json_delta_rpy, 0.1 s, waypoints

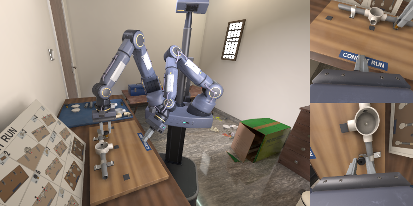R 434 -358 59, 0 0 -100, 53 -85 0, 26. L 414 -149 36, 50 -46 -73, -67 -74 1, 0. Base. Camera 1002 16 478, -91 -19 -36, -22 98 4

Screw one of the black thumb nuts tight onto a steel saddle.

{"right": {"position": {"x": 0.3, "y": -0.1, "z": -0.9}, "rotation": {"roll": 0.1, "pitch": 0.1, "yaw": -4.9}, "grip": 0.14}, "left": {"position": {"x": -4.8, "y": 6.0, "z": -16.4}, "rotation": {"roll": 2.5, "pitch": 2.0, "yaw": 0.2}}}
